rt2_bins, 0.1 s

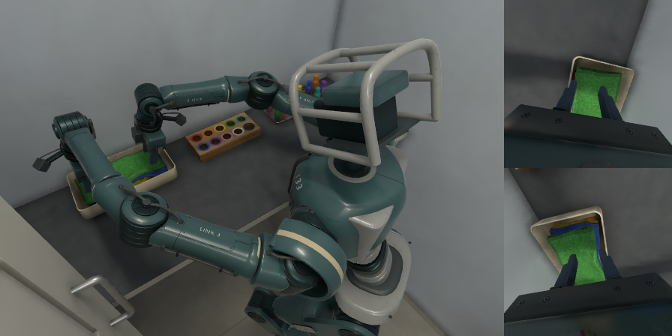R 579 89 116, 23 9 -97, -87 46 -16, 40. L 661 256 118, 24 10 -97, 88 -44 17, 40. Base. Camera -16 502 781, 34 -57 -75, -87 -49 -2

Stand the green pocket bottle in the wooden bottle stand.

0 129 127 134 127 126 128 152 129 126 135 129 126 128 153 128 128 128
